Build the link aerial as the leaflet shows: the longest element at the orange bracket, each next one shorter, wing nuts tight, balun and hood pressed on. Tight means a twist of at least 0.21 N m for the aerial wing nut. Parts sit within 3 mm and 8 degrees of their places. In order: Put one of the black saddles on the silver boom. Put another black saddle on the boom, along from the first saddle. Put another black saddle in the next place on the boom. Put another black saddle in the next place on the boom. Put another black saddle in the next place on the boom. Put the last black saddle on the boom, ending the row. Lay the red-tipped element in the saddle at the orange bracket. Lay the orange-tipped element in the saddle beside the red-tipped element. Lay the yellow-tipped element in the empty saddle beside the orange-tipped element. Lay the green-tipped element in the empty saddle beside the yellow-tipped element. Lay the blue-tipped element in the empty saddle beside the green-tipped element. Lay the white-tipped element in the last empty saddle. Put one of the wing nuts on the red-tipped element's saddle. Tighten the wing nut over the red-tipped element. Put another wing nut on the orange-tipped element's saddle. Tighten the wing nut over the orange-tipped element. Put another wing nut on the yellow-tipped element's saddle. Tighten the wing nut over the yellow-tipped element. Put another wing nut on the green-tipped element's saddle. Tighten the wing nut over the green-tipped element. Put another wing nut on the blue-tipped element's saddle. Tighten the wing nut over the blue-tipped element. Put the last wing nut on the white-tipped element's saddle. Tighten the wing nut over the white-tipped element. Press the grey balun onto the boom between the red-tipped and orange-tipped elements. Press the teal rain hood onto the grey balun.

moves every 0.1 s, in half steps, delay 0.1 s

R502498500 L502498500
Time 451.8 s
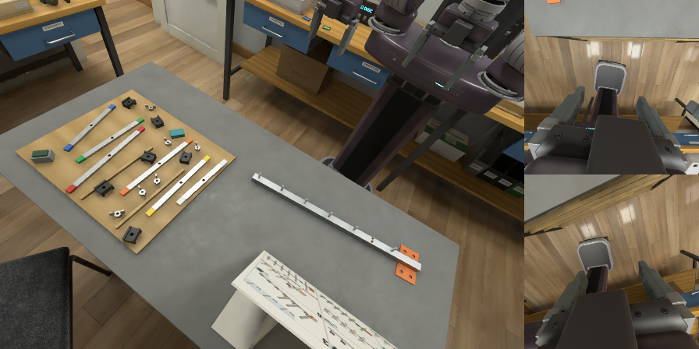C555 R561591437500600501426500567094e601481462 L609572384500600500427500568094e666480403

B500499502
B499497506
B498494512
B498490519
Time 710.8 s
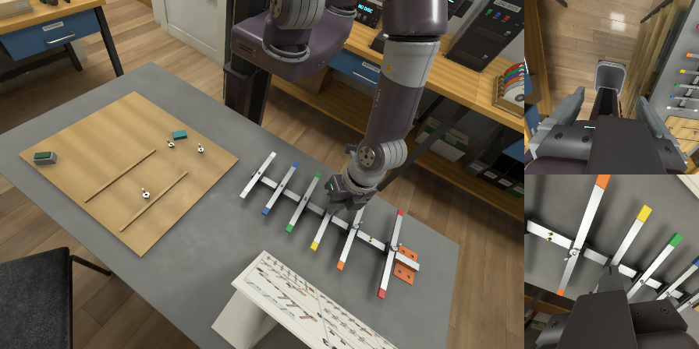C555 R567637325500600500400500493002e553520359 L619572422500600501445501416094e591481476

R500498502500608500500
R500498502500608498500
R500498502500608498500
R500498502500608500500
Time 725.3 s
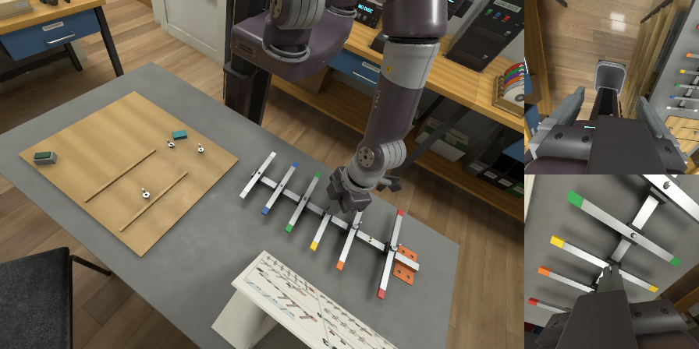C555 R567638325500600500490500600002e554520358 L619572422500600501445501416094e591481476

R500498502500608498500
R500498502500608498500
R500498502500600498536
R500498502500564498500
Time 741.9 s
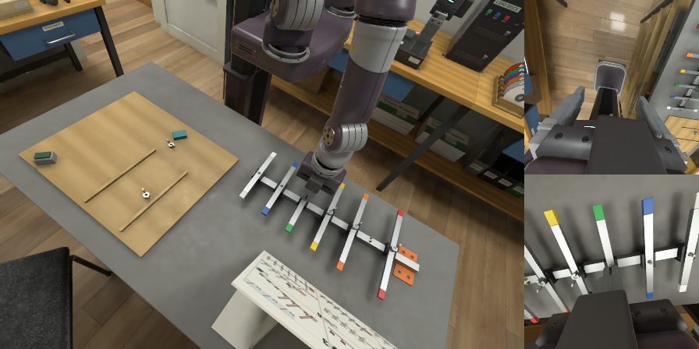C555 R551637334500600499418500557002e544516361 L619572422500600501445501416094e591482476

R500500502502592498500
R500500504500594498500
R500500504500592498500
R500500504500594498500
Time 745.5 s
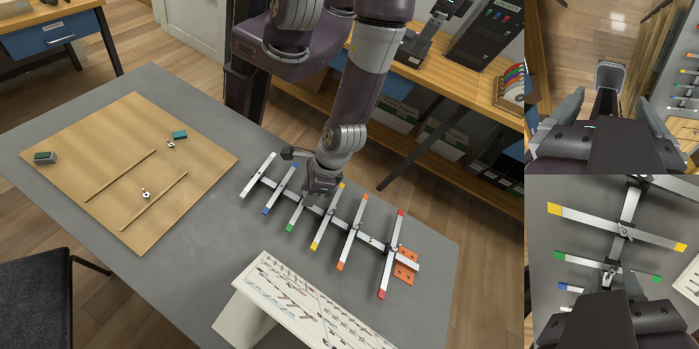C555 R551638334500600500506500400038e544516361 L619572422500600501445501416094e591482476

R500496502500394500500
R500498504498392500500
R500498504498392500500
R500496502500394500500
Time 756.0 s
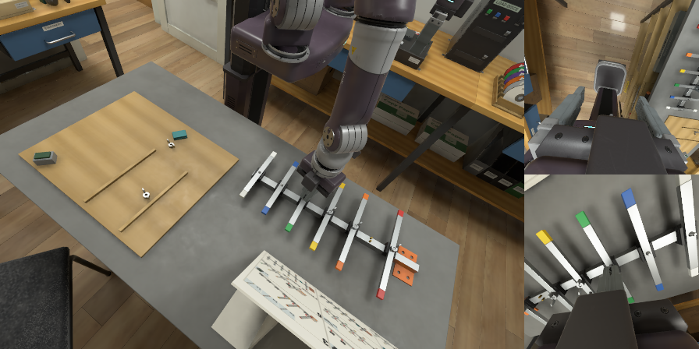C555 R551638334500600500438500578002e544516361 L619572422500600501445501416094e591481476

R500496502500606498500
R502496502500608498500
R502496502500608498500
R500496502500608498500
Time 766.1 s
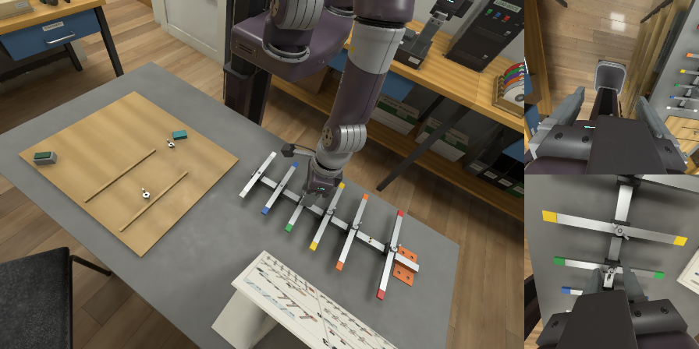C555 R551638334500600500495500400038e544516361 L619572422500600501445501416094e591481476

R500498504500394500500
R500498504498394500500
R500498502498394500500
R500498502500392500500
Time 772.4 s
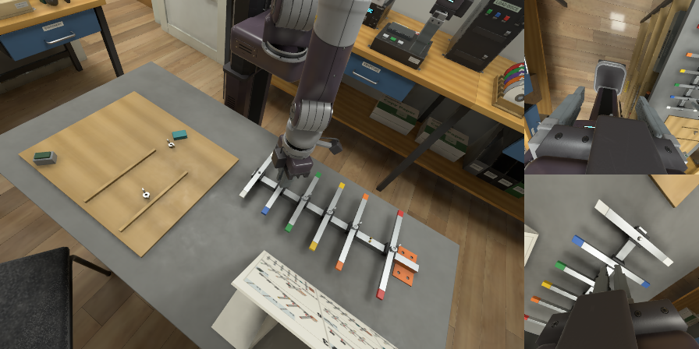C555 R532633342501600499473501596012e531509365 L619572422500600501445501416094e591481476

R400500542500536502500
R400500542500536502500
R400498542500536502500
R398498542502536502500
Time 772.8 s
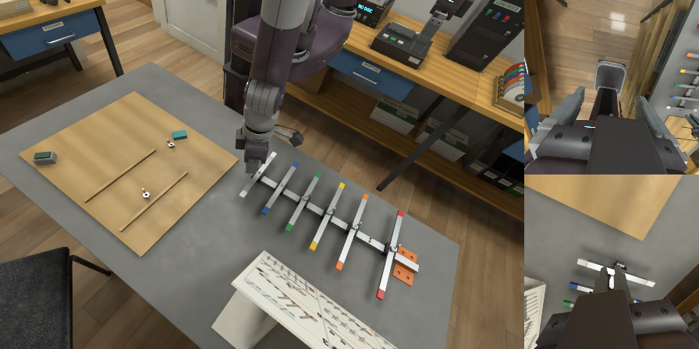C555 R514633349501600500497500600012e516508369 L619572422500600501445501416094e591481476

R398500542502536502500
R398500542502536502500
R400498542500536504500
R400500542500536504500
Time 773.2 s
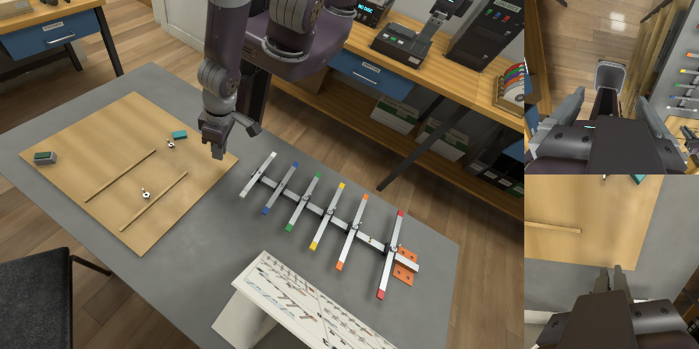C555 R490633359502600500527500596012e501509375 L619572422500600501445501416094e591481476

R400500542502536502500
R402502542502536502500
R413508537502530502500
R425516532502522502500
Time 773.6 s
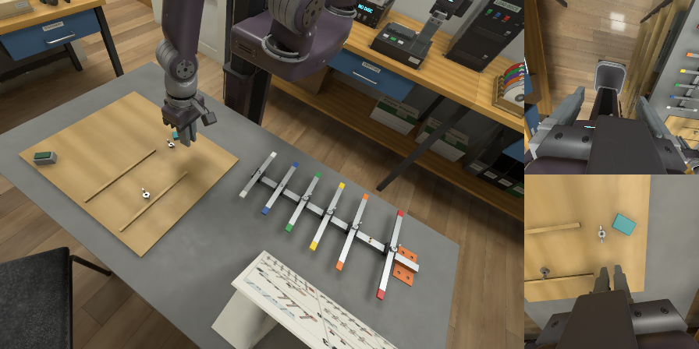C555 R469634367501600499552500586012e488511383 L619572422500600501445501416094e591481476

R448522522502514502500
R473526512500508502500
R490520505
R498508502
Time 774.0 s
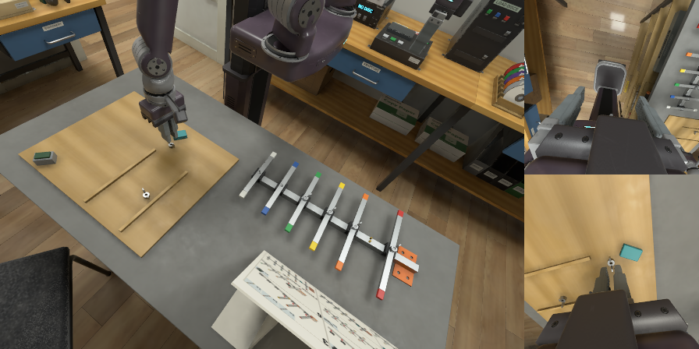C555 R457638372501600500562500579012e479516386 L619572422500600500445501416094e591481476

hold
hold
hold
hold
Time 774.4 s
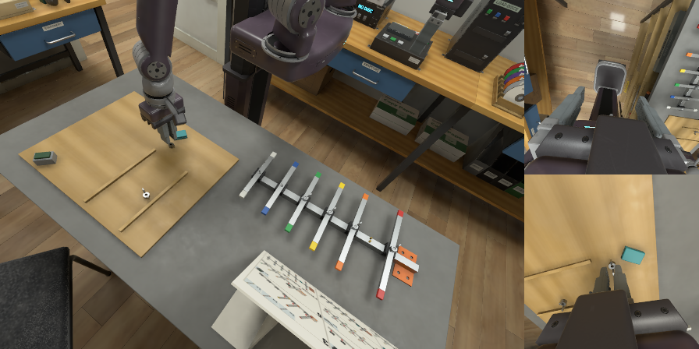C555 R457640372501600500562500579012e479517386 L619572422500600501445501416094e591481476

R502500500
R504500498
hold
hold
hold
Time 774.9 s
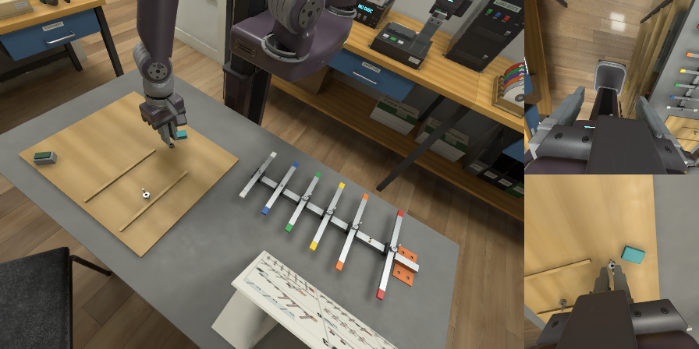C555 R457640372501600500562500579012e479517385 L619572422500600501445501416094e591481476

R502506502
R502514504500498500500
R502518504
R502518502
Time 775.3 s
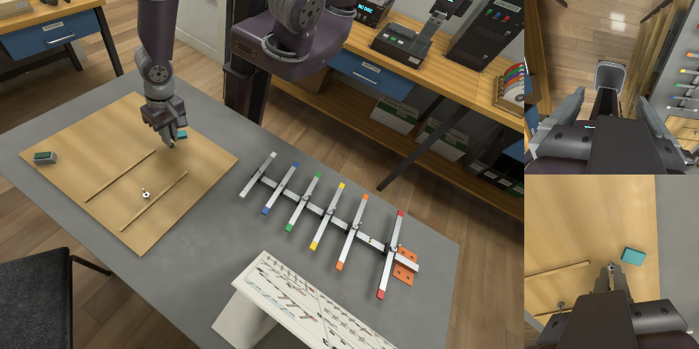C555 R457642372501600500561500579012e478519385 L619572422500600501445501416094e591481476

R502514502
R502506500500500502487
hold
hold
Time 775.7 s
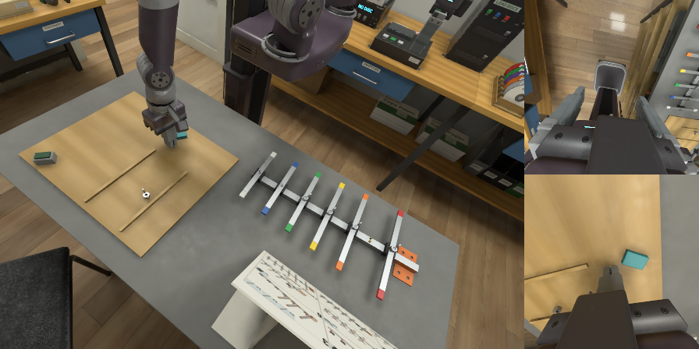C555 R457645372500600500561500579003e477521384 L619572422500600501445501416094e591481476

hold
R500496502
R500480502
R504462500500498500500
R518444496500490500500
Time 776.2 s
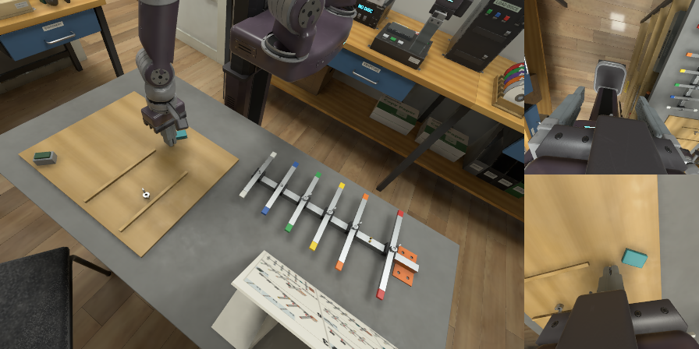C555 R457643372500600500561500579002e478520385 L619572422500600501445501416094e591481476

R537434489500478500500
R566450479502460498500
R589472469502444498500
R597490464500438498500
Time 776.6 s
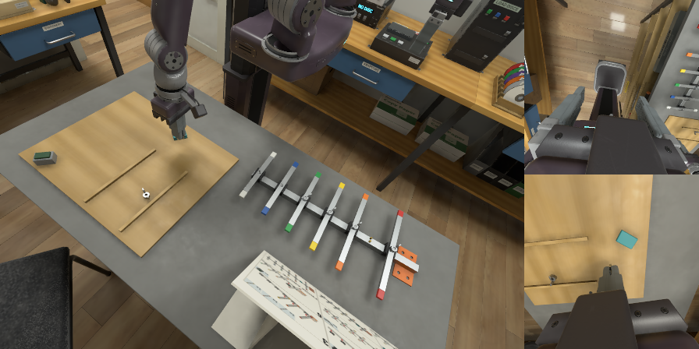C555 R464631369499600500547500588002e487509385 L619572422500600500445501416094e591481476

R599498464500436498500
R601500466500436498500
R601500466498436498500
R601498464498434498500
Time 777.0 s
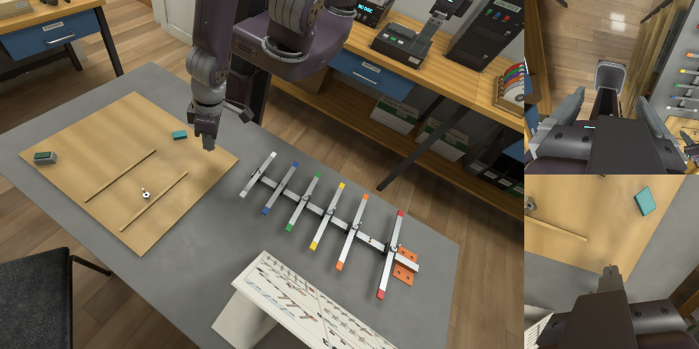C555 R485630361499600501501499600002e500506378 L619572422500600501445501416094e591481476

R603498466500434498500
R601500464500436498500
R601500466498436496500
R601500466498434496500
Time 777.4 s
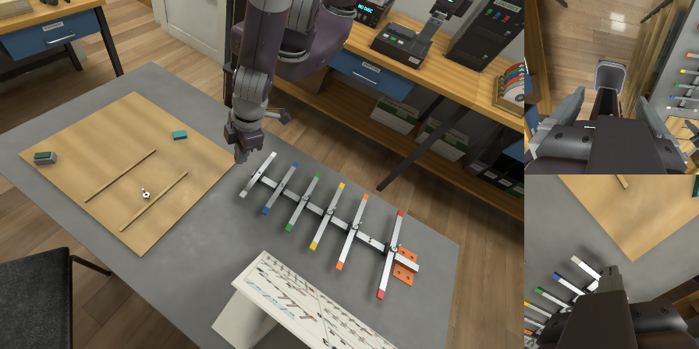C555 R509630352499600500449499586002e514506372 L619572422500600501445501416094e591481476

R599500466500438498500
R591502469500446498500
R578506474500456498500
R558512481498472498500
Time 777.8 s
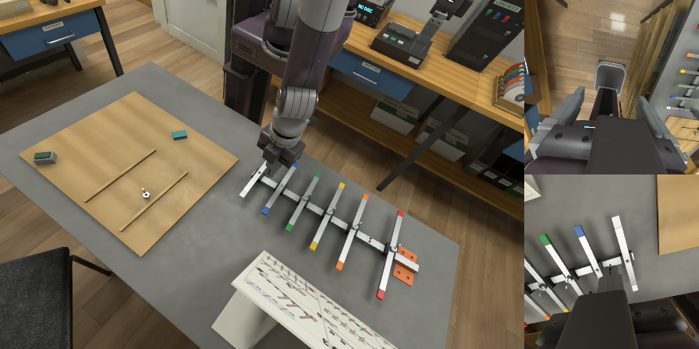C555 R529631345499600500418499557002e528507368 L619572422500600501445501416094e591481476

R537516491498486498500
R516512497500494498500
R504506500
hold
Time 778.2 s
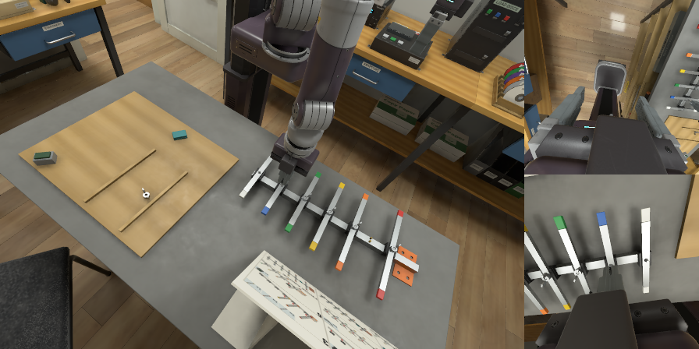C555 R536634343500600500412500548002e534510365 L619572422500600501445501416094e591481476

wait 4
R500498504
hold
hold
hold
R500498504
R500502506
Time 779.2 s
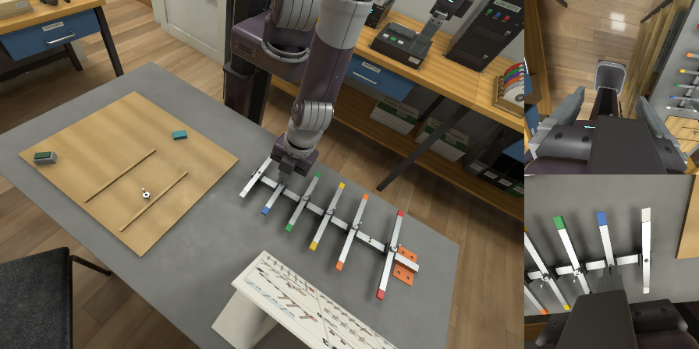C555 R535634343500600500412500548002e534510365 L619572422500600501445501416094e591481476

R501506506
R502508504
R500506502
R500506502
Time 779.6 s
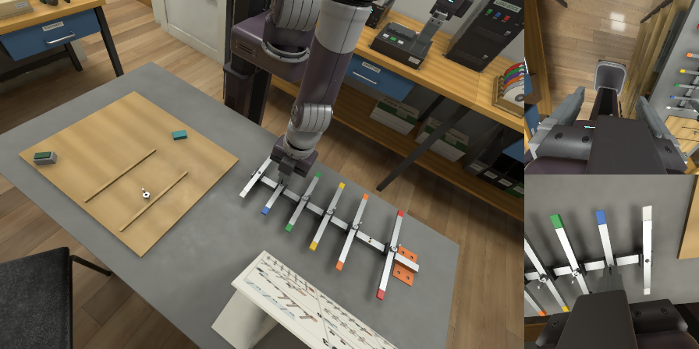C555 R536636343500600500412500548002e534511364 L619572422500600501445501416094e591481476

R500506504
R500506504
R500504502
hold
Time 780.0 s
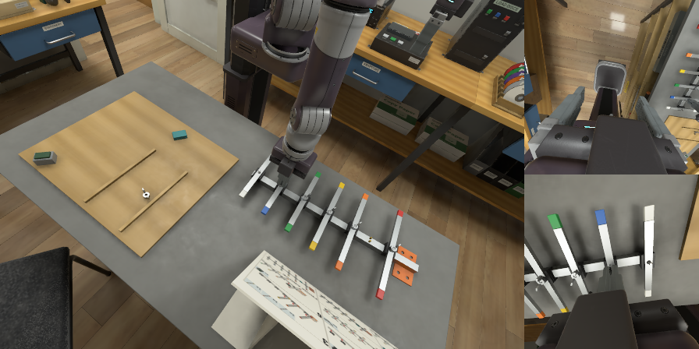C555 R536637343500600500412500548002e534512363 L619572422500600501445501416094e591481476

hold
hold
R500502502498542500500
R500502502498584500500
R500502502500598500500
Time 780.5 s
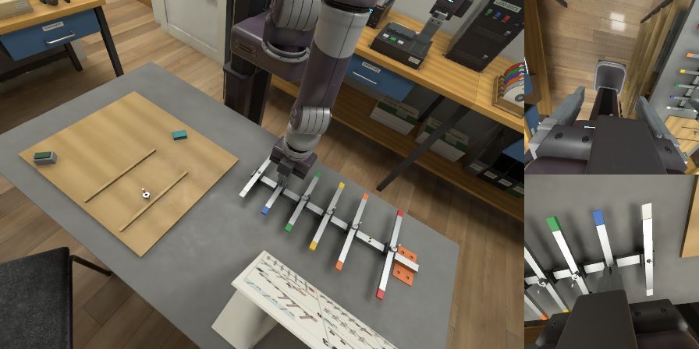C555 R536637343500600500419500559002e534512363 L619572422500600501445501416094e591481476

R500500502500600500500
R500500502498600500500
R500500502498600500500
R500500502500600498500
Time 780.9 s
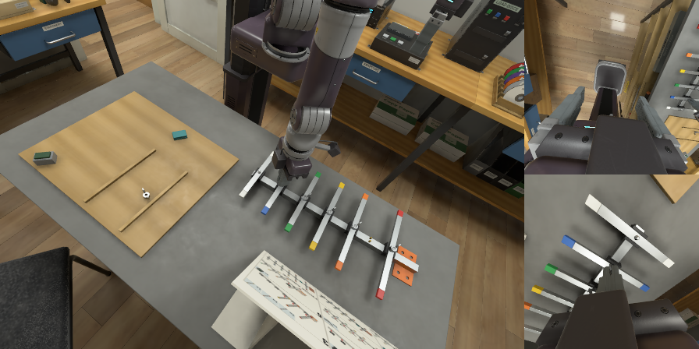C555 R536637343500600500481500598002e534512363 L619572422500600501445501416094e591481476

R500498502500600498500
R500498502500602500500
R500498502500602500500
R500498502498600498500
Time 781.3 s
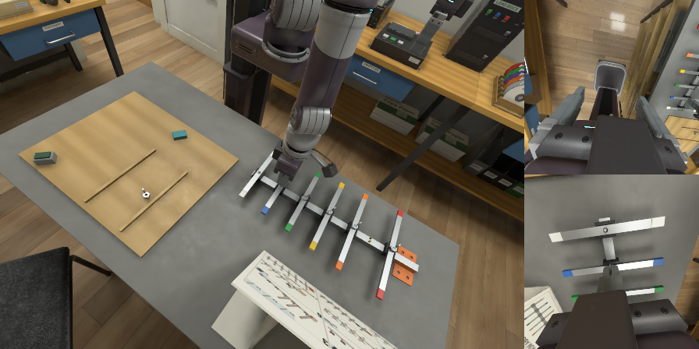C555 R536637343500600500553500585002e534512362 L619572422500600501445501416094e591481476

R500498502498592500536
R500498502498556500500
R500498502498520500500
hold
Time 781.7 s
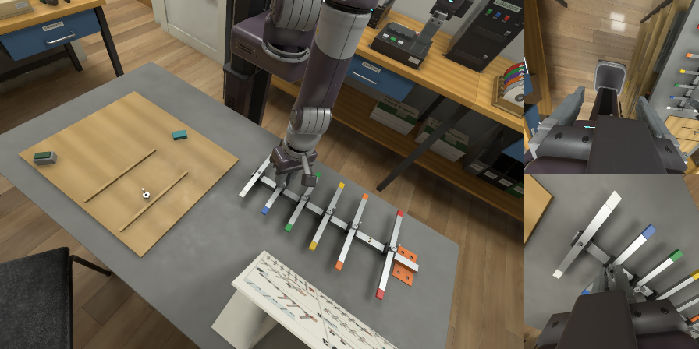C555 R536637343500600500593500537032e534512362 L619572422500600501445501416094e591481476

R500496502500492500500
R500496502500454500500
R500498502500414500500
R500498502500396500500
